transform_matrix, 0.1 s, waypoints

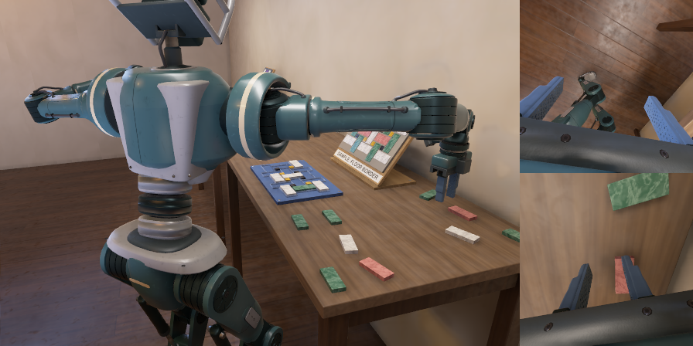R 437 -565 50, 0 0 -100, 88 -47 0, 41. L 293 411 152, 0 0 -100, 86 -50 0, 110. Base. Camera -614 -585 485, 81 47 -36, 49 -87 -3
right matrix: 0.472 0.882 -0.003 0.437 0.882 -0.472 0.002 -0.565 0.001 -0.004 -1.000 0.050; gripper: 0.041
left matrix: 0.503 0.864 0.001 0.293 0.864 -0.503 0.004 0.411 0.004 -0.001 -1.000 0.152; gripper: 0.110
base: 0.000 0.000 0.000

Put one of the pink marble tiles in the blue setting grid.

right matrix: 0.607 0.795 -0.001 0.435 0.795 -0.607 0.001 -0.609 0.000 -0.001 -1.000 0.039
left matrix: 0.507 0.862 0.005 0.293 0.862 -0.507 0.005 0.411 0.006 0.002 -1.000 0.151
base: 0.001 0.000 0.001
